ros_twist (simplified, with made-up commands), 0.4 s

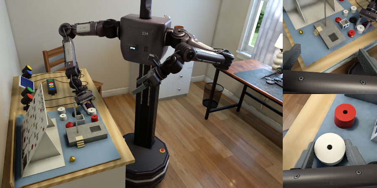R 350 -233 31, 22 66 -72, 95 -31 0, 54. L 491 128 364, 17 -75 -63, -98 -19 -4, 110. Base. Camera 1403 462 879, -82 -28 -50, -35 94 5

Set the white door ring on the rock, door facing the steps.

right_twist: {linear: {x: 0.007, y: 0.000, z: 0.086}, angular: {x: -0.01, y: 0.00, z: -0.03}}
right_gripper: {position: 0.044}
left_twist: {linear: {x: 0.000, y: 0.000, z: 0.000}, angular: {x: 0.00, y: 0.00, z: 0.00}}
left_gripper: {position: 0.110}
cmd_vel: {linear: {x: 0.000, y: 0.000}, angular: {z: 0.000}}
